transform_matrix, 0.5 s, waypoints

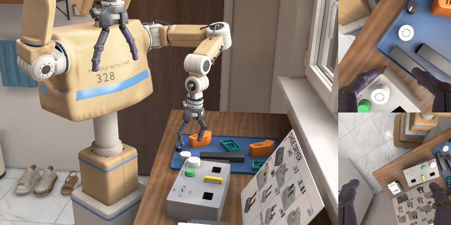R 341 -226 1364, 0 0 -100, 0 100 0, 126, tips 0 -74 146, 0 74 147. L 326 148 969, -9 -2 -100, 29 96 -4, 63, tips 0 40 146, 0 -39 147. Base. Camera 1117 -924 1626, -60 71 -38, 77 64 -1
right matrix: -1.000 0.001 -0.001 0.341 0.001 1.000 0.002 -0.226 0.001 0.002 -1.000 1.364; gripper: 0.126; thumb: 0.000 -0.074 0.146; index: 0.000 0.074 0.147
left matrix: -0.953 0.289 -0.087 0.326 0.292 0.956 -0.018 0.148 0.078 -0.042 -0.996 0.969; gripper: 0.063; thumb: 0.000 0.040 0.146; index: 0.000 -0.039 0.147
base: 0.000 0.000 0.000

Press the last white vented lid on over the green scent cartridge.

right matrix: -1.000 0.000 0.000 0.342 0.000 1.000 0.002 -0.224 0.000 0.002 -1.000 1.364
left matrix: -0.977 -0.069 -0.203 0.263 -0.066 0.998 -0.022 0.204 0.204 -0.008 -0.979 0.919; index: 0.000 -0.040 0.147
